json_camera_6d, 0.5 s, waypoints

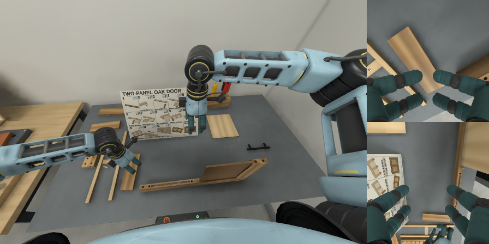R 39 3 460, 0 62 78, 11 78 -62, 56, tips 19 -36 131, 19 36 131, -19 36 131, -19 -36 131. L -247 198 566, 0 63 78, 86 39 -32, 12, tips 19 14 107, 19 -14 107, -19 -14 107, -19 14 107. Base. Camera 667, 0 -63 -78
{"right": {"position": [0.039, 0.003, 0.460], "rotation": [0.994, -0.085, 0.066, 0.108, 0.778, -0.620], "gripper": 0.056, "thumb": [0.019, -0.036, 0.131], "index": [0.019, 0.036, 0.131], "middle": [-0.019, 0.036, 0.131], "ring": [-0.019, -0.036, 0.131]}, "left": {"position": [-0.247, 0.198, 0.566], "rotation": [0.505, -0.673, 0.540, 0.863, 0.391, -0.320], "gripper": 0.012, "thumb": [0.019, 0.014, 0.107], "index": [0.019, -0.014, 0.107], "middle": [-0.019, -0.014, 0.107], "ring": [-0.019, 0.014, 0.107]}, "base": [0.000, 0.000, 0.000]}

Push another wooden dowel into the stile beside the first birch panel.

{"right": {"position": [0.039, 0.003, 0.460], "rotation": [0.994, -0.085, 0.067, 0.108, 0.778, -0.619], "gripper": 0.056, "thumb": [0.019, -0.036, 0.131], "index": [0.019, 0.036, 0.131], "middle": [-0.019, 0.036, 0.131], "ring": [-0.019, -0.036, 0.131]}, "left": {"position": [-0.337, 0.202, 0.591], "rotation": [0.959, -0.219, 0.180, 0.284, 0.749, -0.599], "gripper": 0.015, "thumb": [0.019, 0.016, 0.109], "index": [0.019, -0.016, 0.109], "middle": [-0.019, -0.016, 0.109], "ring": [-0.019, 0.016, 0.109]}, "base": [0.000, 0.000, 0.000]}
